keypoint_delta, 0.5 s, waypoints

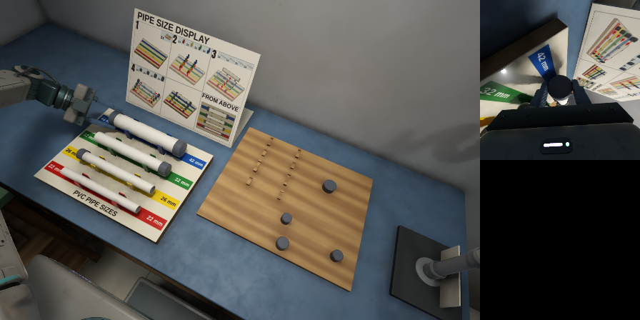R -333 629 546, 81 58 6, 35 -56 75, 47. Base. Camera 1493, 8 83 55, 100 -9 0

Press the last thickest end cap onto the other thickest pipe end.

R504500499503495508496506493 B500500500
